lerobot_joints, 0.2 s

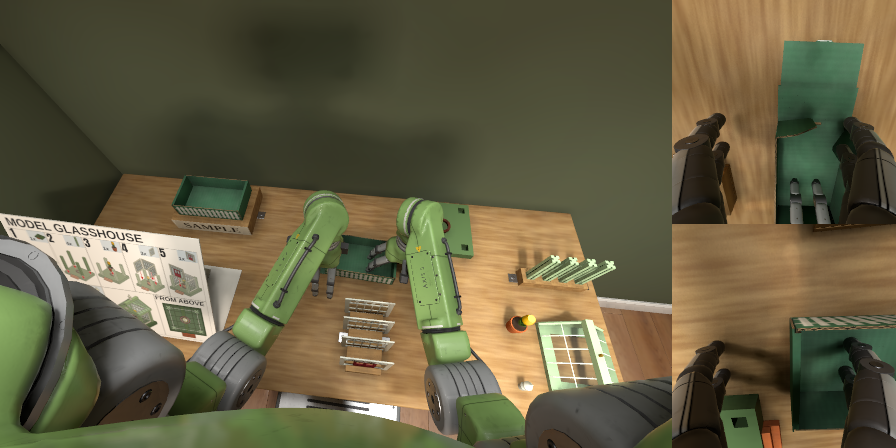R joints -14 -13 33 83 134 128 60, 428 -110 793, 1 1 -100, 3 100 1, 126, tips 18 -74 147, 18 74 146, -18 74 147, -18 -74 146. L joints -22 -24 49 79 48 -131 -112, 394 73 820, 0 1 -100, 100 -2 0, 126, tips 18 75 146, 18 -74 147, -18 -74 147, -18 72 147. Torso joints 735. Base. Head 8 60. Camera 95 8 1566, 50 7 -87, 14 -99 0
{"right_j1.pos": -13.9, "right_j2.pos": -13.2, "right_j3.pos": 32.9, "right_j4.pos": 83.0, "right_j5.pos": 134.4, "right_j6.pos": 128.2, "right_j7.pos": 59.9, "right_grip.pos": 100, "right_thumb_x.pos": 18.2, "right_thumb_y.pos": -74.1, "right_thumb_z.pos": 146.7, "right_index_x.pos": 18.4, "right_index_y.pos": 74.2, "right_index_z.pos": 146.5, "right_middle_x.pos": -18.4, "right_middle_y.pos": 73.9, "right_middle_z.pos": 146.6, "right_ring_x.pos": -18.4, "right_ring_y.pos": -73.8, "right_ring_z.pos": 146.2, "left_j1.pos": -21.9, "left_j2.pos": -24.4, "left_j3.pos": 49.5, "left_j4.pos": 79.1, "left_j5.pos": 47.6, "left_j6.pos": -131.5, "left_j7.pos": -111.5, "left_grip.pos": 100, "left_thumb_x.pos": 18.1, "left_thumb_y.pos": 74.6, "left_thumb_z.pos": 146.1, "left_index_x.pos": 18.4, "left_index_y.pos": -73.7, "left_index_z.pos": 146.7, "left_middle_x.pos": -18.4, "left_middle_y.pos": -73.8, "left_middle_z.pos": 146.7, "left_ring_x.pos": -18.4, "left_ring_y.pos": 72.4, "left_ring_z.pos": 147.4, "t1.pos": 735.5, "forward.pos": 0.0, "left.pos": 0.0, "turn_left.pos": 0.0, "pan.pos": 8.0, "tilt.pos": 60.0}

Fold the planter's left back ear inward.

{"right_j1.pos": -15.4, "right_j2.pos": -12.5, "right_j3.pos": 32.0, "right_j4.pos": 81.8, "right_j5.pos": 132.7, "right_j6.pos": 127.3, "right_j7.pos": 61.7, "right_grip.pos": 93, "right_thumb_x.pos": 17.8, "right_thumb_y.pos": -73.8, "right_thumb_z.pos": 147.5, "right_index_x.pos": 18.4, "right_index_y.pos": 68.3, "right_index_z.pos": 148.5, "right_middle_x.pos": -18.4, "right_middle_y.pos": 71.3, "right_middle_z.pos": 148.4, "right_ring_x.pos": -18.4, "right_ring_y.pos": -73.8, "right_ring_z.pos": 147.2, "left_j1.pos": -22.3, "left_j2.pos": -23.9, "left_j3.pos": 49.5, "left_j4.pos": 78.5, "left_j5.pos": 47.9, "left_j6.pos": -131.5, "left_j7.pos": -111.1, "left_grip.pos": 100, "left_thumb_x.pos": 18.1, "left_thumb_y.pos": 73.7, "left_thumb_z.pos": 146.5, "left_index_x.pos": 18.4, "left_index_y.pos": -74.1, "left_index_z.pos": 146.6, "left_middle_x.pos": -18.4, "left_middle_y.pos": -74.0, "left_middle_z.pos": 146.6, "left_ring_x.pos": -18.4, "left_ring_y.pos": 73.4, "left_ring_z.pos": 146.4, "t1.pos": 734.8, "forward.pos": 0.1, "left.pos": 0.0, "turn_left.pos": 0.0, "pan.pos": 8.0, "tilt.pos": 59.9}
